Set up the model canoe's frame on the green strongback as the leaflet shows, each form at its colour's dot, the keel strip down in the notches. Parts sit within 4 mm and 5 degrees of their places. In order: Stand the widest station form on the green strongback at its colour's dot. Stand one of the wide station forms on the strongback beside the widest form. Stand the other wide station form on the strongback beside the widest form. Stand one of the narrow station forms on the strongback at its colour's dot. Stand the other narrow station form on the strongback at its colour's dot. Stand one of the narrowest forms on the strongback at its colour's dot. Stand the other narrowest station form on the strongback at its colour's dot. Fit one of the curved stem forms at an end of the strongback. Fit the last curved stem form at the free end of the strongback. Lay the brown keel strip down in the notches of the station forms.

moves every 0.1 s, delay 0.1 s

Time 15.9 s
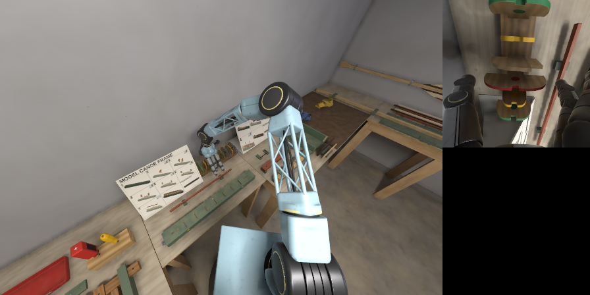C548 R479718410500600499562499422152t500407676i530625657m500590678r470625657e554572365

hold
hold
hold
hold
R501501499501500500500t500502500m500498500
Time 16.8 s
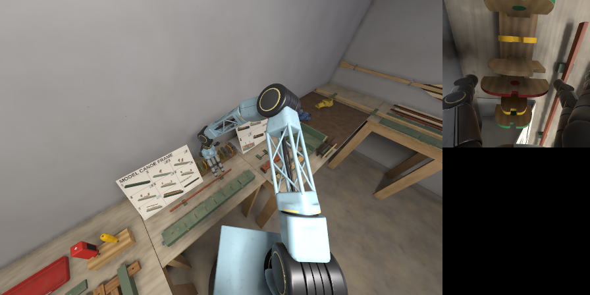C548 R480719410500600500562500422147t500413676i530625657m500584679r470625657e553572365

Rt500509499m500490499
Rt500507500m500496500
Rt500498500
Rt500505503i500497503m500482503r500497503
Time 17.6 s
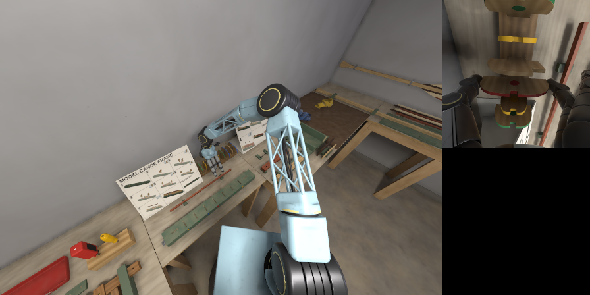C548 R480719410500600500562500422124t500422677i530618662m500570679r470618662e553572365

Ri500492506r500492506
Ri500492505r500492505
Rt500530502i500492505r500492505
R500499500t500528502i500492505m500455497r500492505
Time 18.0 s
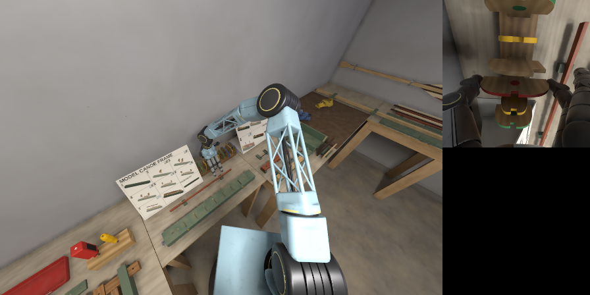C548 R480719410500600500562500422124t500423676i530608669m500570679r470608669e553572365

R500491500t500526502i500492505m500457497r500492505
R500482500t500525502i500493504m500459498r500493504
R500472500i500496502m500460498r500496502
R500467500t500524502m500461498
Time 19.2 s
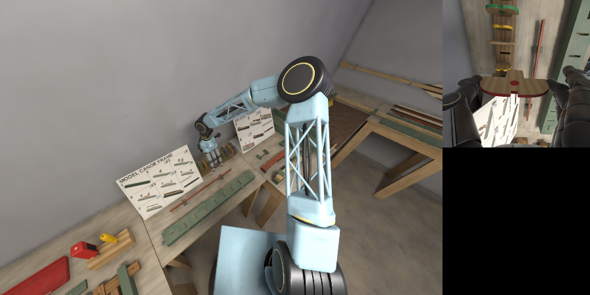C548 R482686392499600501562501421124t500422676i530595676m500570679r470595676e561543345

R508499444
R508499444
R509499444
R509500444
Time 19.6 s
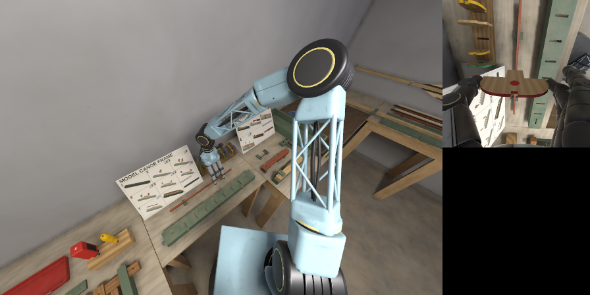C548 R486686369500600501562501421124t500422676i530595676m500570679r470595676e560533335

R509502445498500501500
R508506448
R507516456
R505526465
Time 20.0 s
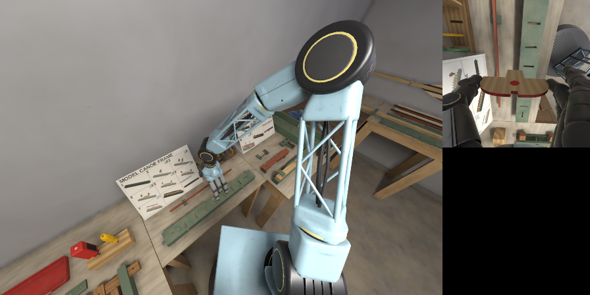C548 R489688348499600500562501421124t500422676i530595676m500570679r470595676e556526327

R503534478
R502536489
R501532496
R501525498
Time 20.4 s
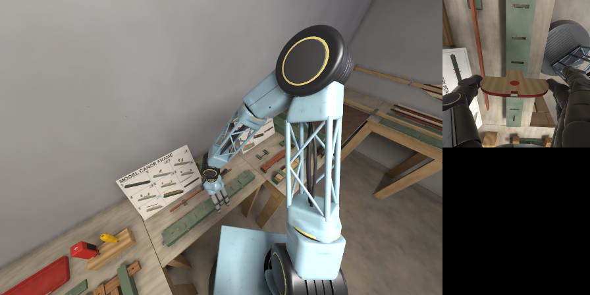C548 R491701340499600500562501421124t500422676i530595676m500570679r470595676e546532333

R500513499
R501504500
hold
hold
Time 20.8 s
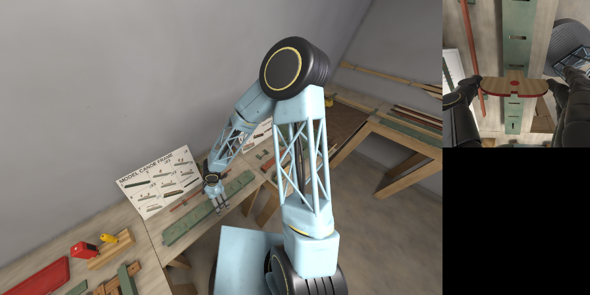C548 R491706339499600500562500421124t500422676i530595676m500570679r470595676e543534335

R500500500
R501501500
R503502501
R504503502
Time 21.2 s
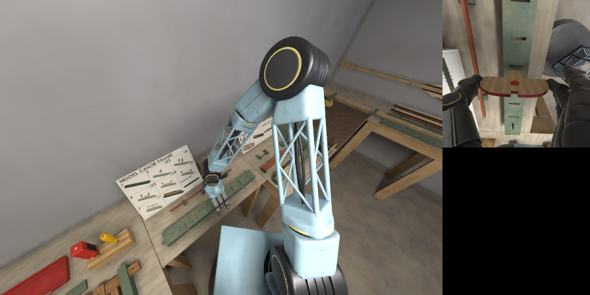C548 R491707339499600500562500421124t500422676i530595676m500570679r470595676e543534335

R504504502501500499500
R503503502
R503503501
R503504501
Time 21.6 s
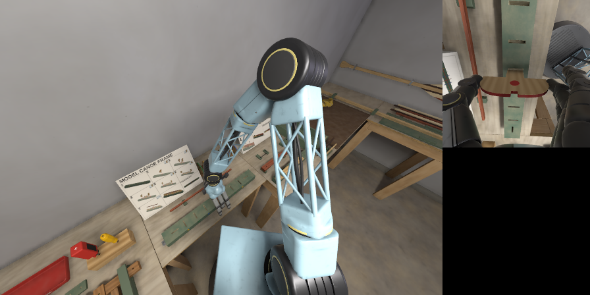C548 R493708341500600501562501421124t500422676i530595676m500570679r470595676e542534335

R502505500
R499505500
R499505500
R501505500
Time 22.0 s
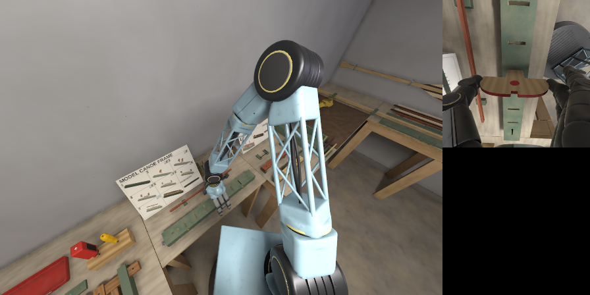C548 R493710341500600501562501421124t500422676i530595676m500570679r470595676e540535336

R501506500
R500506500
R500505500
R500505500
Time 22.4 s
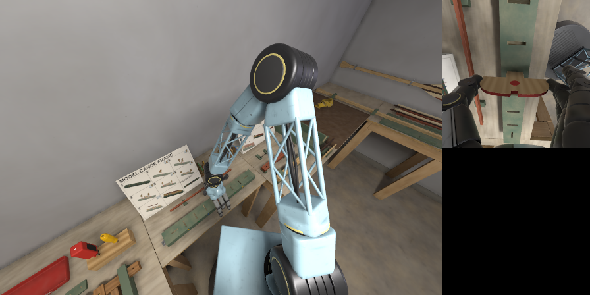C548 R493713341500600500562501421124t500422676i530595676m500570679r470595676e538537337

R500505500
R500505500
R500505500
hold
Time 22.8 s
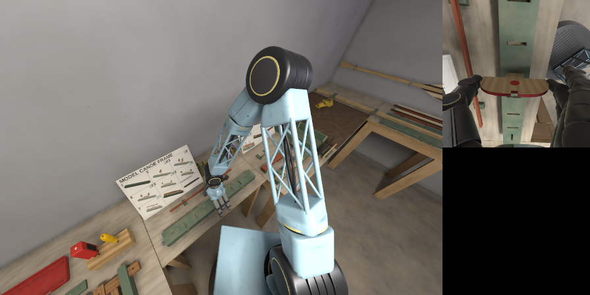C548 R493715341500600501562501421124t500422676i530595676m500569678r470595676e536538338

R500500500
hold
hold
R500501500
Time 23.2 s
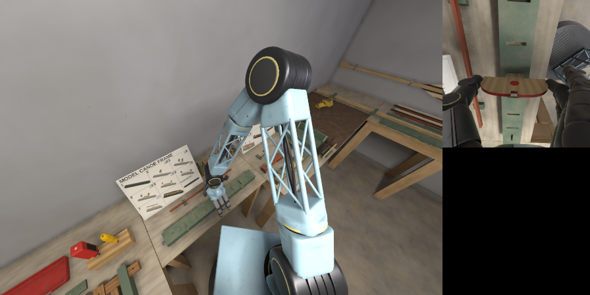C548 R493715341500600501562501421124t500422676i530595676m500569678r470595676e536538338

hold
hold
R500500500
hold
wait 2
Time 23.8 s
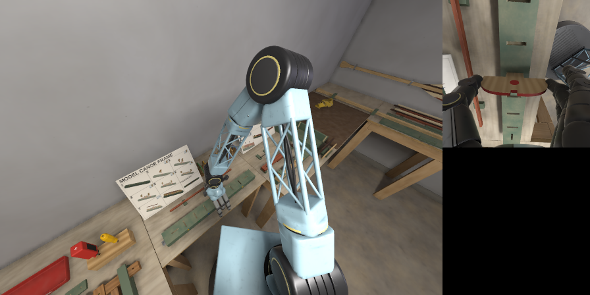C548 R493714341500600501562501421123t500423676i530595676m500569678r470595676e536538338

hold
Rt500526503m500464499
Rt500510502m500486501
R500503500t500499500m500500501
Rm500500501
Rt500499500m500500501
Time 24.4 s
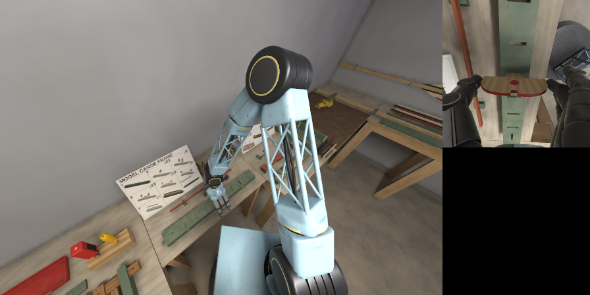C548 R493715341500600501562501421128t500421676i530595676m500572679r470595676e536538338

R500501500m500499500
Rt500498501m500501500
Rt500494501i500508496m500507500r500508496
Rt500489500i500519490m500515499r500519490
Ri500520488r500520488
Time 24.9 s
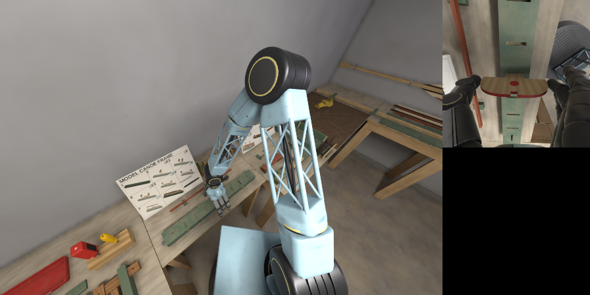C548 R493715340500600501562501421137t500416676i530599674m500576679r470599674e536538338

Rt500495500i500516489r500516489
Rt500499500i500512491m500502500r500512491
Rt500502500i500509493r500509493
Rt500503500i500506495r500506495
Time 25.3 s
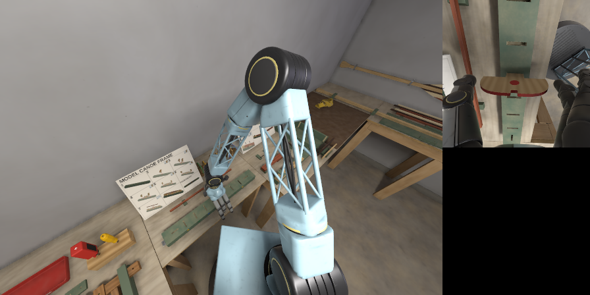C548 R493715341500600501562501421152t500409676i530621660m500587678r470621660e536538338

hold
hold
R500498500
R500489500
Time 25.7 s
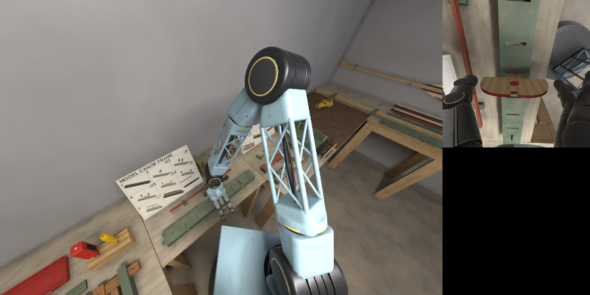C548 R493715340500600501562501421152t500412676i530624657m500587678r470624657e536538338

R501478501
R502465505e529480483
R502458509e536477479
R503460522e540484485
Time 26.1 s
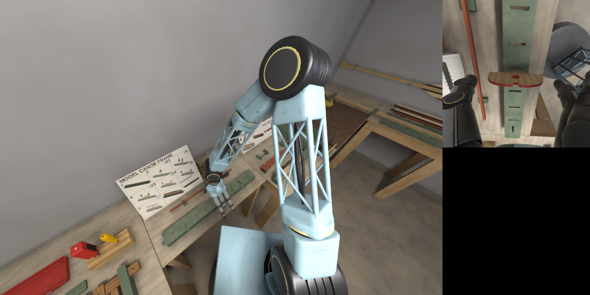C548 R493702342500600501562501421152t500412676i530624657m500587678r470624657e546530332

R507470538e540496497
R510482552
R511493557
R511499558
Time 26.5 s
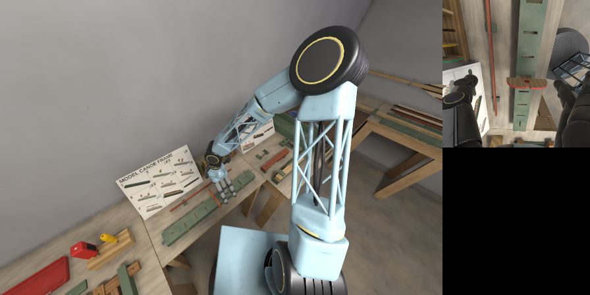C548 R496693360500600500562500421152t500412676i530625657m500587678r470625657e561531333

R511501557
R511500557
R512500557501500499500
R511500557
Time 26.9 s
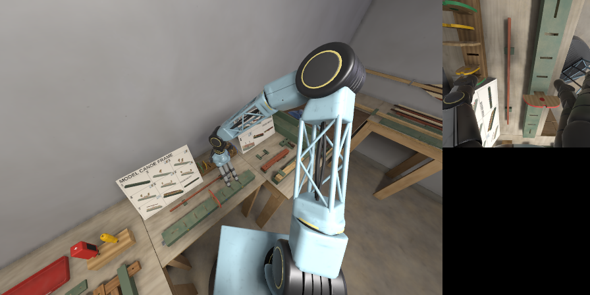C548 R501693384500600499562500422152t500412676i530625657m500587678r470625657e569540342

R511501557
R511500557
R511500557
R511500557
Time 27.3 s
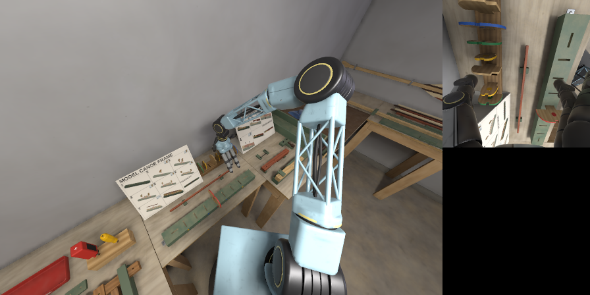C548 R505693407500600499562499422152t500412676i530625657m500587678r470625657e573550350

R511502556
R511508552
R509518546
R506528534e501535521
